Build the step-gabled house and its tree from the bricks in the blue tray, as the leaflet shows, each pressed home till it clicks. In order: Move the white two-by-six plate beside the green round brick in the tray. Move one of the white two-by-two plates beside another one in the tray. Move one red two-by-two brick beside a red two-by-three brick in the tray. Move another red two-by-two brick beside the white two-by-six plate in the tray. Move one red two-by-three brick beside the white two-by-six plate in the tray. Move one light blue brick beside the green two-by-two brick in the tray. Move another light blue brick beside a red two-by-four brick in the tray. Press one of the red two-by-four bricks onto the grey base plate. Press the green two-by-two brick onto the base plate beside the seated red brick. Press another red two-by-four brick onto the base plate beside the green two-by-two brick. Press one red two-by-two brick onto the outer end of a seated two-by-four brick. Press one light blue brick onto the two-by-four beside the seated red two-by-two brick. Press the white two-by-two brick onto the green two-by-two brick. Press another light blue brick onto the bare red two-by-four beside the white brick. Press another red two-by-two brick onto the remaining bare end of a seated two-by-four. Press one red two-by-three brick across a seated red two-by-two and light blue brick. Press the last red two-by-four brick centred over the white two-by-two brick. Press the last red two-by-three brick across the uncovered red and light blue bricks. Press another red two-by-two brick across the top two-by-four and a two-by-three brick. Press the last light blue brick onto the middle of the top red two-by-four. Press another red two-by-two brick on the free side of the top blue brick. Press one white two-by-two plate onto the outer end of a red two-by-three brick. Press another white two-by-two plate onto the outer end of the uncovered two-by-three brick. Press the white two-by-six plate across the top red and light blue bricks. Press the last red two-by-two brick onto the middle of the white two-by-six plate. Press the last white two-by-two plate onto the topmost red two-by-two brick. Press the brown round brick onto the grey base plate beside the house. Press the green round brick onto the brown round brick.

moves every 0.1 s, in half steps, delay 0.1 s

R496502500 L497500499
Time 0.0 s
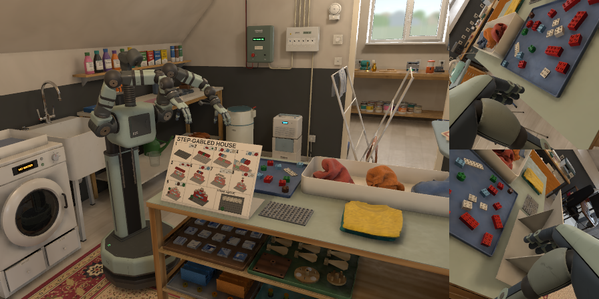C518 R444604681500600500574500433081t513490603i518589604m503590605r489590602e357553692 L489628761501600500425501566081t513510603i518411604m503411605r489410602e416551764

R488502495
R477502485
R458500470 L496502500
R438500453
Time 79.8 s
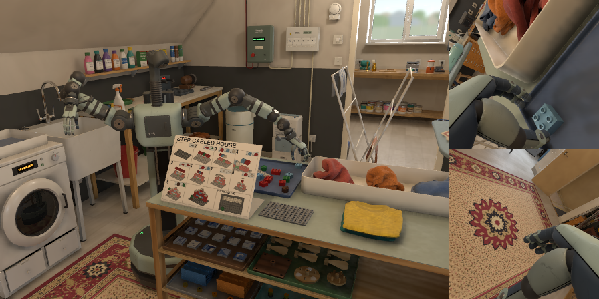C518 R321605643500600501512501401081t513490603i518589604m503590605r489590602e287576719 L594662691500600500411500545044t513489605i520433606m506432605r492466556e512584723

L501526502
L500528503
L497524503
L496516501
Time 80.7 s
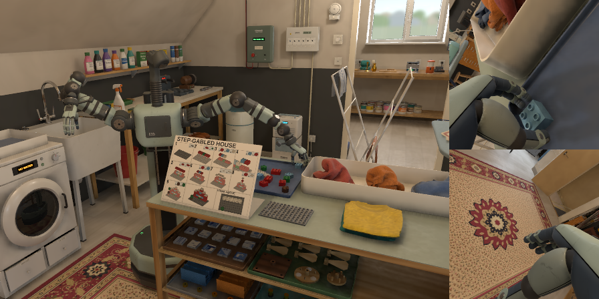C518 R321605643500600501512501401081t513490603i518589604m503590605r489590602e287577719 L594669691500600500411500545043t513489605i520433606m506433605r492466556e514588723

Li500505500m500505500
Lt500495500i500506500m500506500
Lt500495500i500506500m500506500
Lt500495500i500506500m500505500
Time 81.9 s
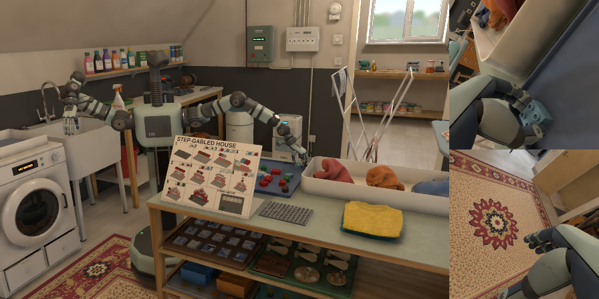C518 R321605643500600501512501401081t513490603i518589604m503590605r489590602e287576719 L594669691500600500411500545026t513481604i520442605m505442605r492466552e514588723

Lm500509497r500500498
L498494501
L498482501t501480495r500500498
L487466498500502500500
L471452491500504500500
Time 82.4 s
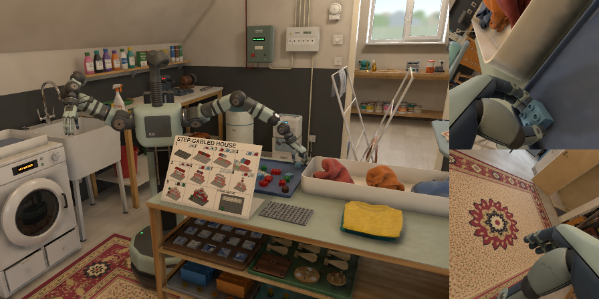C518 R321605643500600501512501401081t513490603i518589604m503590605r489590602e287577719 L593666691500600500411500545026t512481604i520443605m505442605r492466549e512585723

L445452482500508500500r500499498e456442483
L417466472500510500500
L397482465500512500500
L392492464500512500500
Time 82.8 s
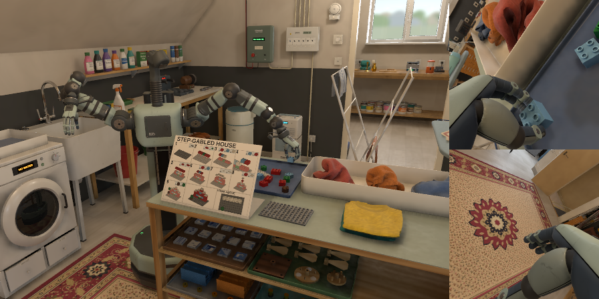C518 R321605643500600501512501401081t513490603i518589604m503590605r489590602e287576719 L574658684500600500415500553026t512481605i520443605m505442605r492465548e501573718

L393498466500512500500t503480494r500499499
L395500465498512501500
L393502463498512501500
L393502463500512500500
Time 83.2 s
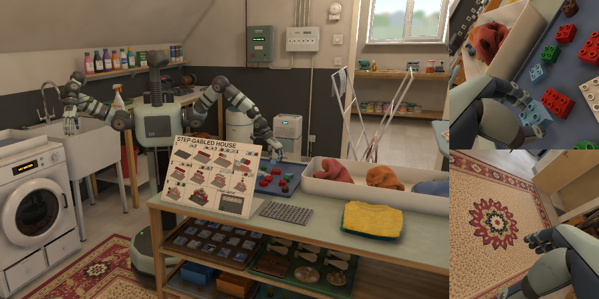C518 R321605643500600501512501401081t513490603i518589604m503590605r489590602e287576719 L554658677500600500419501559026t512481604i520443605m505442605r492464547e487564714

L392500464501512502500
L392500464501512502500
L395500465500512500500
L393502463498512501500
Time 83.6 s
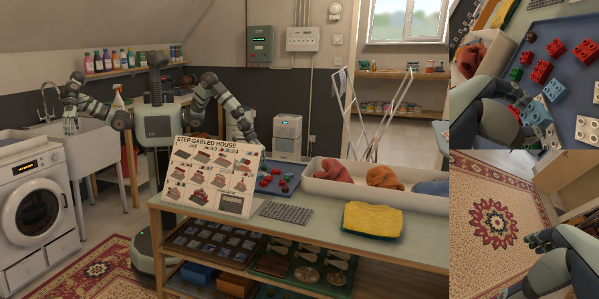C518 R321605643500600501512501401081t513490603i518589604m503590605r489590602e287576719 L529658668501600500426500567026t513481604i520443605m505442605r492464547e473559710

L393502463498512501500
L393500463500512500500
L396500466501512502500
L403502468501512502500
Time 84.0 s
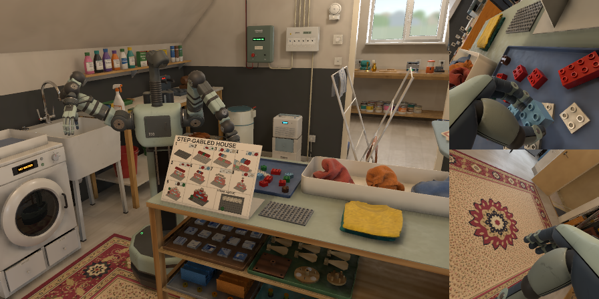C518 R321605643500600501512501401081t513490603i518589604m503590605r489590602e287576719 L509658661500600500431500573026t513481604i520443605m505442605r492464547e457558707

L415508473500510500500
L433514479500508500500
L456518486498506501500
L478522493500504503500
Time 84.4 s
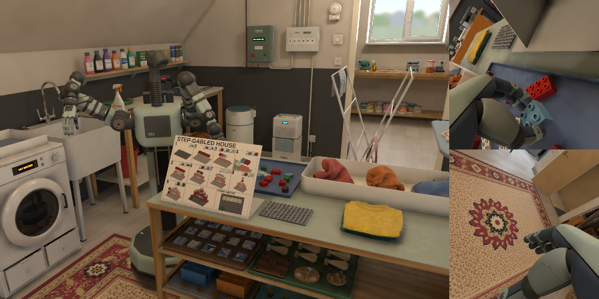C518 R321605643500600501512501401081t513490603i518589604m503590605r489590602e287576719 L493660656500600500436500577026t513481604i520443605m505442605r492464547e446559706

L492518499
L498510501500502500500
hold
hold
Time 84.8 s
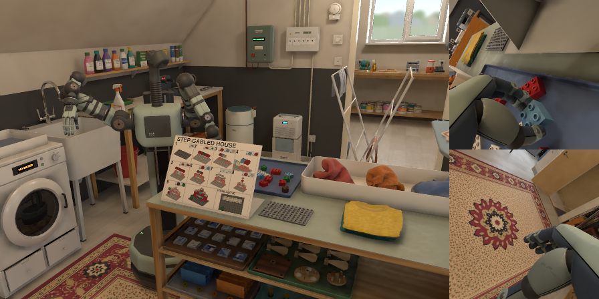C518 R321605643500600501512501401081t513490603i518589604m503590605r489590602e287576719 L492662655500600500437500578026t513481604i520443605m505442605r492464547e446560704

hold
hold
L503502500
L504502502
hold
